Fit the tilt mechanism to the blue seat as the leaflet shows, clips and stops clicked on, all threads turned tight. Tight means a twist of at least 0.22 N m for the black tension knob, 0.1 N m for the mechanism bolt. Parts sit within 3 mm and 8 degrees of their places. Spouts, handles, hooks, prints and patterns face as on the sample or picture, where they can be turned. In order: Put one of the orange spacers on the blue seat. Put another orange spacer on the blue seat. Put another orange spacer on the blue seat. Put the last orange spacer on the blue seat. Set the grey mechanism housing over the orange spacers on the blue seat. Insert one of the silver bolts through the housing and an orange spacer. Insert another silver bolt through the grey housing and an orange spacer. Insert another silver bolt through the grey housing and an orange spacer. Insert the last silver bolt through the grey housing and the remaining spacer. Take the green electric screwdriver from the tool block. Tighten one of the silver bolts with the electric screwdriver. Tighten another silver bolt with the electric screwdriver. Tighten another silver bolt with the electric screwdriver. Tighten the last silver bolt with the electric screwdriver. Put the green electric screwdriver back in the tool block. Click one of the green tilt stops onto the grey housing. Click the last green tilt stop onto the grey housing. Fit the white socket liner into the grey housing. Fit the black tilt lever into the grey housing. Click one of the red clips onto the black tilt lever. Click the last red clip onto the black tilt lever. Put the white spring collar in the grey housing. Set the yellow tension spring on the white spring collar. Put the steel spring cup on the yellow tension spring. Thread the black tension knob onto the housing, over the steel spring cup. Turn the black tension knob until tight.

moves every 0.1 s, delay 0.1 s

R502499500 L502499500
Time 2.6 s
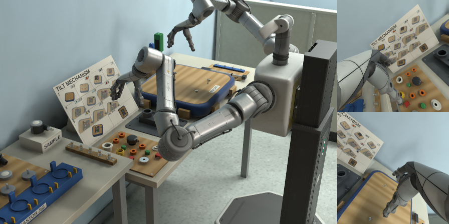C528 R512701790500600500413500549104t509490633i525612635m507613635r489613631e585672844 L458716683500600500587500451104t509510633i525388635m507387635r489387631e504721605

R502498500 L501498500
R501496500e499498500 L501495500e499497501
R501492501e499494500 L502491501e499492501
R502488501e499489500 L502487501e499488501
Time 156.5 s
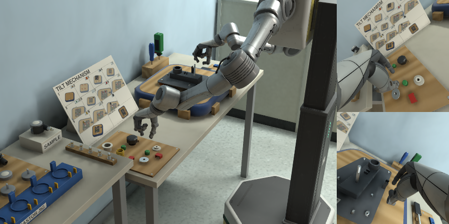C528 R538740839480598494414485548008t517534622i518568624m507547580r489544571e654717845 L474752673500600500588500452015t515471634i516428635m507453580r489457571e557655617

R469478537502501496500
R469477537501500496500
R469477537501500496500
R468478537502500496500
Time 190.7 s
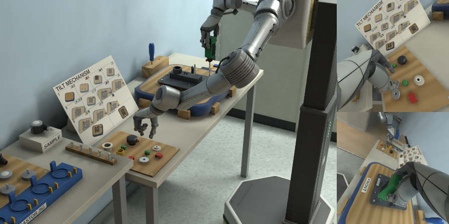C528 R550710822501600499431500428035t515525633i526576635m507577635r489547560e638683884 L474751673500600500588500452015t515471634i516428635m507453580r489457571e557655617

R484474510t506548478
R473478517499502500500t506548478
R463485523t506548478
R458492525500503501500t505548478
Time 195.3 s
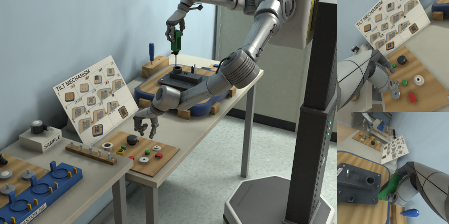C528 R507711847500600497425498434035t515525633i526576635m507577635r489547560e609675879 L475752673500600500588500452015t515471634i516428635m507453580r489457571e557655617

R502507501t503548478
Rt503548478
Rt503548478
Rt503548478
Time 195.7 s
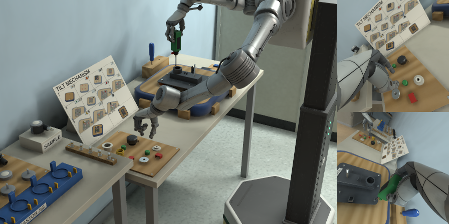C528 R506711847500600497425498434035t515525633i526576635m507577635r489547560e609675879 L475751673500600500588500452015t515471634i516428635m507453580r489457571e557655617

R503507501t503548478
Rt503548478
Rt502548478
Rt502548478
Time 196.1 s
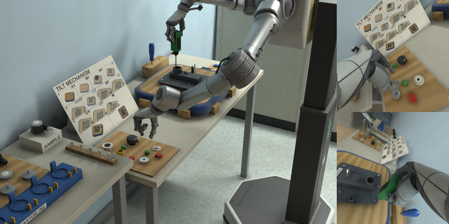C528 R506711847500600497425498434035t515525633i526576635m507577635r489547560e609675879 L475751673500600500588500452015t515471634i516428635m507453580r489457571e557655617

Rt502548478m499476490
R502507500t502548478
Rt502548478
Rt502548478
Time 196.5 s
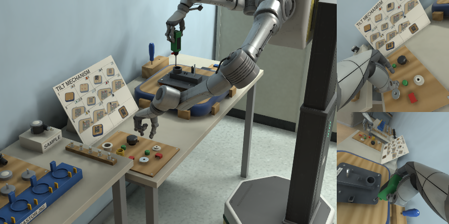C528 R506712847500600497425498434035t515525633i527576635m508577635r489547560e609675879 L475751673500600500588500452015t515471634i516428635m507453580r489457571e557655617

Rt502548478
Rt502548478
R503507501t502548478
Rt502548478
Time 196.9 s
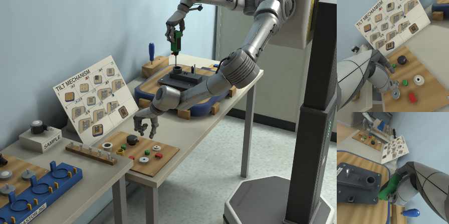C528 R506712847500600497425498434035t515525633i527576635m508577635r489547560e609675878 L475751673500600500588500452015t515471634i516428635m507453580r489457571e557655617

Rt502548478
R502507501t502548478
Rt502548478
R502506501500500499500t502548478
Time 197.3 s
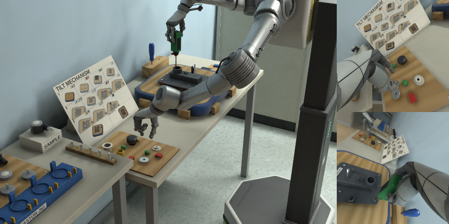C528 R507712847500600497425498434035t515525633i527576635m508577635r489547560e609675878 L475751673500600500588500452015t515471634i516428635m507453580r489457571e557655617

Rt502548478
Rt502548478
Rt502548477
Rt502548477
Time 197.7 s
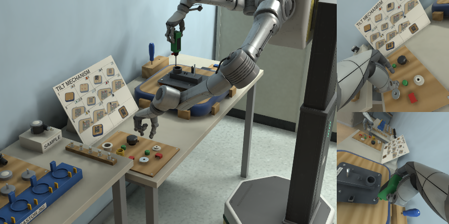C528 R506712847500600497425498434035t515525633i527576635m508577635r489547560e609675878 L475751673500600500588500452015t515471634i516428635m507453580r489457571e557655617

Rt502548477
Rt502548478
Rt502548478
Rt502548477i496475491
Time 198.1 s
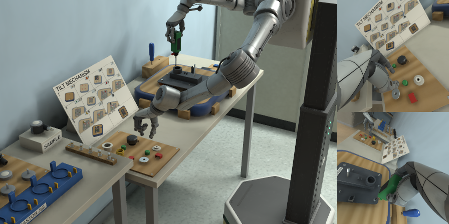C528 R506712847500600497425498433035t515525633i527576635m509577635r489547560e609675878 L475751673500600500588500452015t515471634i516428635m507453580r489457571e557655617

Rt502548477
R503506500t502548478
R503507500t502548478
Rt502548478
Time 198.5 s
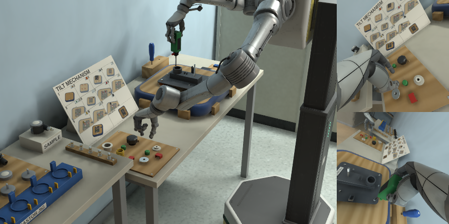C528 R506712847500600497426498433035t515525633i528575635m509577635r489547560e609675878 L475751673500600500588500452015t515471634i516428635m507453580r489457571e558655617

R503508501t502548478
Rt503548478
Rt503548478
R502508501t503548478
Rt503548478
Rt503548477
Rt503548477
Rt503548478
Rt503548478
Rt503548477
Rt503548477
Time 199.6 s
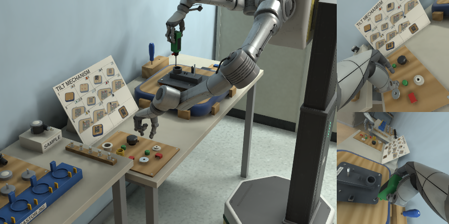C528 R506713847500600497426498433035t515525633i528575635m509577635r489547560e609675878 L475751673500600500588500452015t515471634i516428635m507453580r489457571e557655617

Rt503548477
Rt504548477
Rt504548477
Rt504548477
R503506500500498500500t504548477
R503504500500496500500t504548477
R502503500500495499500t504548477
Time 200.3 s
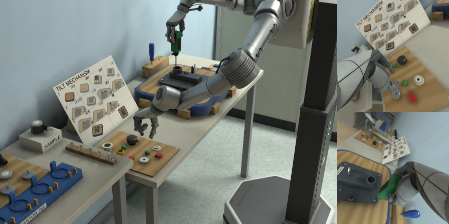C528 R507712847500600497427498431035t515525633i528576635m509577635r489547560e609675878 L475751673500600500588500452015t515471634i516428635m507453580r489457571e557655617

R502501501500496499500t504548477
R502500500t504548477
R502498500500499500500t504548477
R503495500t504548477
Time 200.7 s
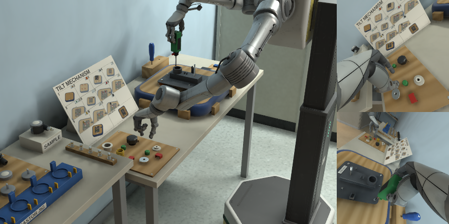C528 R506712847501600497431498428035t515525633i528576635m508577635r489547560e608674878 L474752673500600500588500452015t515471634i516428635m507453580r489457571e557655617

R502491500t504548477
R499485496t504548477
R496482490499501500500t504548477
R489483477500502500500t504548477
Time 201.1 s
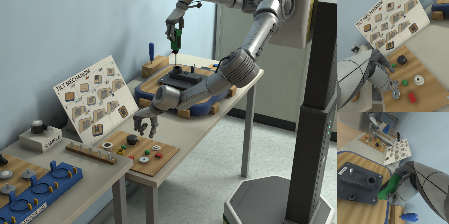C528 R506708846501600497431498428035t515525633i528576635m508577635r489547560e607672879 L475751673500600500588500452015t515471634i516428635m507453580r489457571e558655617

R482486465500503500500t504548477
R477491457500503500500t504548477
R475495454500504501500t504548477
R477499455500504501500t504548477
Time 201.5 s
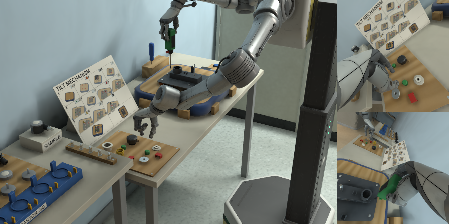C528 R496704828501600497427499431035t515525633i528576635m508577635r489547560e595672871 L474752673500600500588500452015t515471634i516428635m507453580r489457571e558655617

R480501459500503501500t504548477
R485504469t505548477
R490506480500501501500t505548477
R496507491t505548477
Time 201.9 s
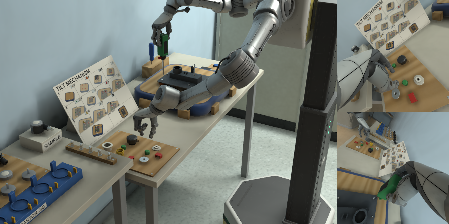C528 R488706814501600497425499434035t515525633i528576635m508577635r489547560e587673862 L474752673500600500588500452015t515471634i516428635m507453580r489457571e558655617

R500507498t505548477
Rt505548477
Rt505548477
R502498500t505548477
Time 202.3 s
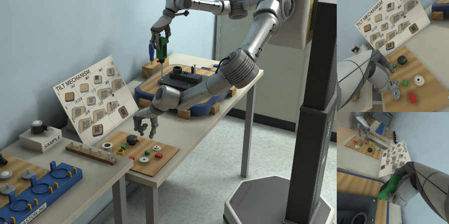C528 R488709814500600497425498434035t515525633i528576635m508577635r489547560e587674861 L474751673500600500588500452015t515471634i516428635m507453580r489457571e558655617

Rt505548477
Rt505548477
Rt505548477
Rt505548477
Rt505548477
Rt505548477
Rt505548477
R502499501t505548477
R502500503t505548477
R502501503t505548477
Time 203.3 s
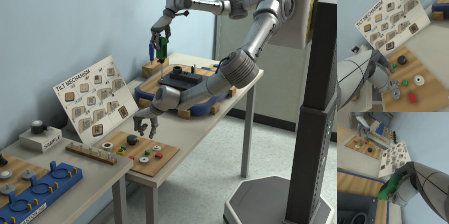C528 R488709814500600497425498434035t515525633i528576635m508577635r489547560e587674861 L474752673500600500588500452015t515471634i516428635m507453580r489457571e558655617

R502501501t505548477
R502502500t505548477
R502502500t505548477
R502503500t505548477
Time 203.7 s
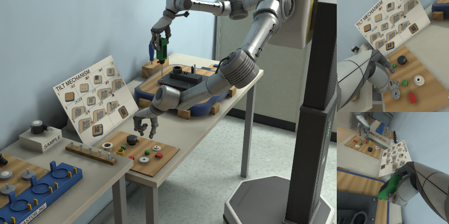C528 R488710814500600497425498434035t515525633i528576635m508577635r489547560e588675861 L474751673500600500588500452015t515471634i516428635m507453580r489457571e558655617

R502503500t505548477
R502504501t505548477
R501506501t505548477
Rt505548477
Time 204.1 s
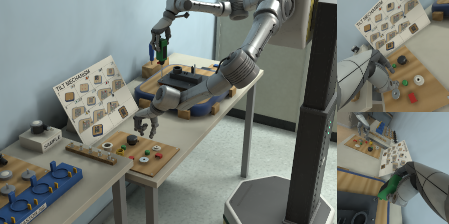C528 R488711814500600497425498434035t515525633i528576635m508577635r489547560e588675861 L475751673500600500588500452015t515471634i516428635m507453580r489457571e558655617

Rt505548477
R502506501t505548477
Rt506548477
Rt506548477
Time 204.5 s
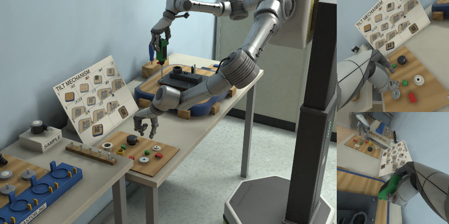C528 R488711814500600497425498434035t515525633i528576635m508577635r489547560e588675860 L475752673500600500588500452015t515471634i516428635m507453580r489457571e558655617

Rt506548477
R502506501t506548477
Rt506548477
R502506500t506548477
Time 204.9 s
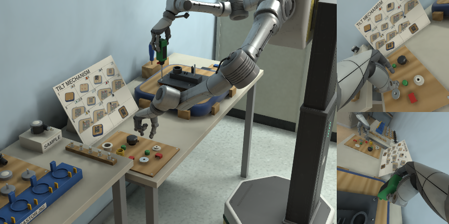C528 R488711814500600497425498434035t515525633i528576635m508577635r489547560e588675860 L475751673500600500588500452015t515471634i516428635m507453580r489457571e558655617

Rt506548477i495474491
R502506501t506548477
Rt506548477
R502506501t506548477
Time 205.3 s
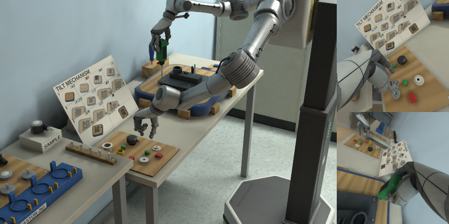C528 R488712814500600497425498434035t515525633i527576635m508577635r489547560e588675860 L475751673500600500588500452015t515471634i516428635m507453580r489457571e558655617

Rt506548477
Rt506548477
R503506501t506548477
Rt506548477
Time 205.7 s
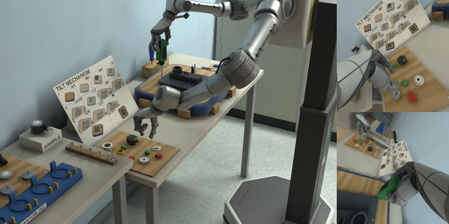C528 R488712814500600497425498434035t515525633i527576635m508577635r489547560e588675860 L475751673500600500588500452015t515471634i516428635m507453580r489457571e558655617

R502506501t506548477
Rt506548477
R502506500t506548477
Rt506548477
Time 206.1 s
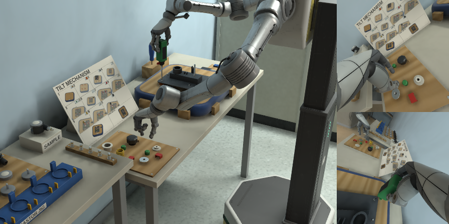C528 R488712814500600497425498434035t515525633i527576635m508577635r489547560e588675860 L475751673500600500588500452015t515471634i516428635m507453580r489457571e558655617

Rt506548477
R502506501t506548477
Rt506548477
Rt506548477
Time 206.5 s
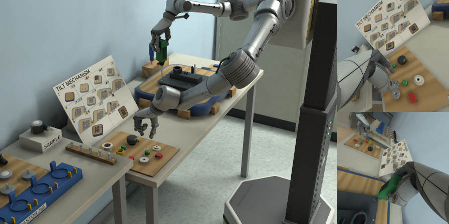C528 R488712814500600497425498434035t515525633i527576635m508577635r489547560e588676860 L475751673500600500588500452015t515471634i516428635m507453580r489457571e558655617

Rt506548477
R503506501t506548477
Rt506548477
Rt506548477
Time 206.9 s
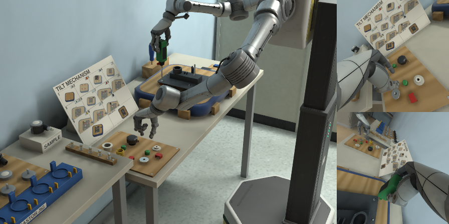C528 R488712814500600497425498433035t515525633i527576635m508577635r489547560e588676860 L475751673500600500588500452015t515471634i516428635m507453580r489457571e558655617

Rt506548477
Rt506548477i496475492
Rt506548477m497475490
Rt506548477
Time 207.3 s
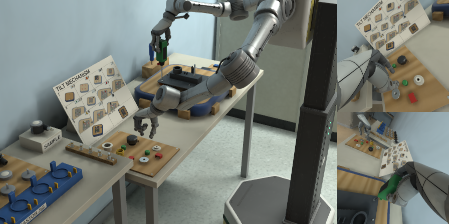C528 R488712814500600497426498433035t515525633i528576635m509578635r489547560e588675860 L475751673500600500588500452015t515471634i516428635m507453580r489457571e558655617

Rt506548477
R502505501t506549477
R502504501500500499500t506549477
R501502501500498499500t506549477
R501500501500497500500t506548477
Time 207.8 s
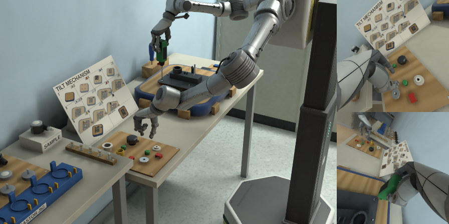C528 R488712814500600497427498431035t515525633i528576635m509578635r489547560e587675860 L475751673500600500588500452015t515471634i516428635m507453580r489457571e558655617

R502498501500496500500t506549477
R502497501t506548477
R502496501t506548477i496474491
R502492500t506548477
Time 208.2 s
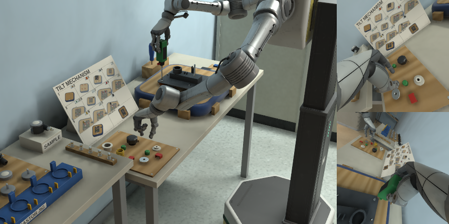C528 R488712814501600497431498427035t515525633i527576635m508577635r489547560e586674860 L474752673500600500588500452015t515471634i516428635m507453580r489457571e558655617

R502489502t506548477
R502487509500501500500t506548477
R501489518500503500500t506548477
R500490529500508500500t506548477
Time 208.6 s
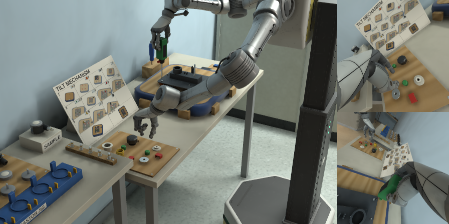C528 R488709816501600497431499428035t515525633i527576635m508577635r489547560e587672861 L475751673500600500588500452015t515471634i516428635m507453580r489457571e558655617

R499493538500513500500t506548477
R500495539500517500500t506549477
R500496538500519500500t506548477
R500496537500519501500t506548477m498476490
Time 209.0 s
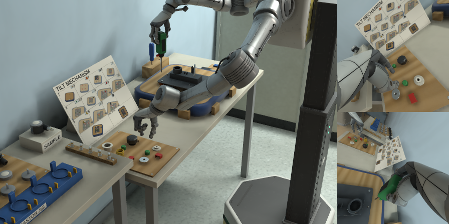C528 R487707830501600497419499441035t515525633i527576635m508577635r489547560e590671866 L474751673500600500588500452015t515471634i516428635m507453580r489457571e558655617

R500496537501519501500t506548477
R500497536501519500500t506548477
R500497537500519500500t506548477
R500497537500519500500t506548477
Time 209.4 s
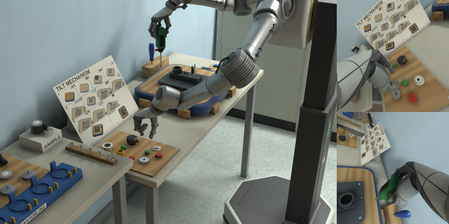C528 R486706846500600497406499466035t515525633i527576635m507577635r489547560e595672870 L475751673500600500588500452015t515471634i516428635m507453580r489457571e558655617

R500497537501519500500t506548477
R500497536501519501500t506548477
R500496537501519501500t506548477
R500497537500519500500t506548477
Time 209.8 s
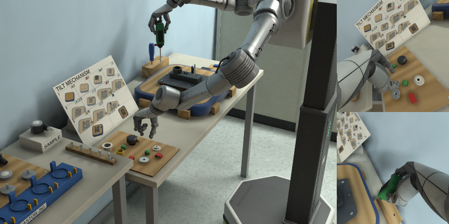C528 R485705861499600497400499494035t515525633i527576635m507577635r489547560e597673872 L474751673500600500588500452015t515471634i516428635m507453580r489457571e558655617

R500497537500519500500t505548477
R500497537501519500500t505548477
R500497537501519500500t505548477
R500498536501519500500t505548477
